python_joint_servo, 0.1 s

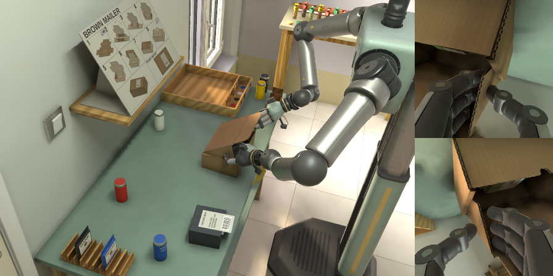R joints 63 29 -139 116 67 -57 -21, 472 -43 931, 80 33 -51, -23 94 24, 17, tips 0 -18 144, 23 14 145, 0 16 146, -23 18 146. L joints 47 61 -110 111 32 -21 -16, 511 175 911, 76 -44 -48, 37 90 -24, 0, tips 0 11 143, 23 -3 145, 0 -5 145, -23 -7 146. Torso joints 867. Base. Camera 244 1423 2023, 21 -75 -63, -95 -31 4
right.servo_j([1.104, 0.506, -2.434, 2.017, 1.170, -0.995, -0.363])
right.gripper.move(0.017)
right.move_thumb(0.000, -0.018, 0.144)
right.move_index(0.023, 0.014, 0.145)
right.move_middle(0.000, 0.016, 0.146)
right.move_ring(-0.023, 0.018, 0.146)
left.servo_j([0.821, 1.056, -1.915, 1.940, 0.555, -0.366, -0.276])
left.gripper.move(0.000)
left.move_thumb(0.000, 0.011, 0.143)
left.move_index(0.023, -0.003, 0.145)
left.move_middle(0.000, -0.005, 0.145)
left.move_ring(-0.023, -0.007, 0.146)
torso.move(0.867)
base.move(0.000, 0.000, 0.000)

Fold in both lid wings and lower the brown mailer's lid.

right.servo_j([1.032, 0.601, -2.351, 2.131, 1.209, -0.970, -0.541])
right.gripper.move(0.040)
right.move_thumb(0.000, -0.031, 0.145)
right.move_index(0.023, 0.029, 0.147)
right.move_middle(0.000, 0.029, 0.147)
right.move_ring(-0.023, 0.036, 0.146)
left.servo_j([0.824, 1.053, -1.917, 1.931, 0.541, -0.364, -0.277])
left.move_thumb(0.000, 0.001, 0.139)
left.move_index(0.023, 0.009, 0.137)
left.move_middle(0.000, 0.008, 0.138)
left.move_ring(-0.023, 0.000, 0.143)
